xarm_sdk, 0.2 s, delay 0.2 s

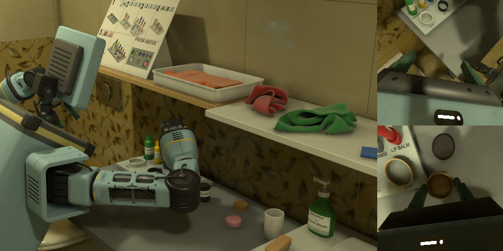R 514 -240 69, 18 -1 -98, -3 -100 1, 67. L 354 256 205, 35 -51 -79, -82 -58 0, 110. Base. Camera -514 -1551 832, 60 74 -31, 78 -63 0
right.set_servo_cartesian([513.6, -239.7, 69.2, 179.6, -10.2, -1.5])
right.set_gripper_position(516)
left.set_servo_cartesian([354.1, 256.5, 205.5, 179.7, -38.1, -54.5])
left.set_gripper_position(850)
base.move(0.0, 0.0, 0.0)

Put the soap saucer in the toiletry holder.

right.set_servo_cartesian([536.1, -180.1, 70.5, 179.8, -10.4, 4.1])
right.set_gripper_position(471)
left.set_servo_cartesian([354.3, 256.8, 205.8, 179.7, -38.2, -54.5])
